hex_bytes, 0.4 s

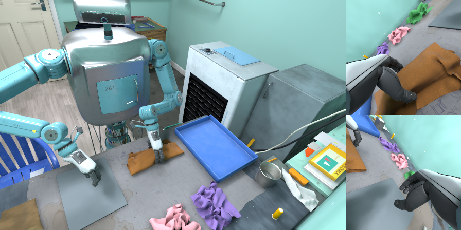R -251 701 429, 7 100 -5, 84 -9 -54, 30, tips 15 24 124, 21 69 125, 4 69 125. L -21 790 629, -1 100 0, -53 0 85, 67, tips 16 -3 124, 21 -85 125, 4 -85 125. Base. Camera 814, 6 64 77, 100 -9 0

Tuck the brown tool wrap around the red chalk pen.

800800800800800800AF080080080080080080080080080080080080080080080082780B7027F37F48A97F37FF8317F5800800800
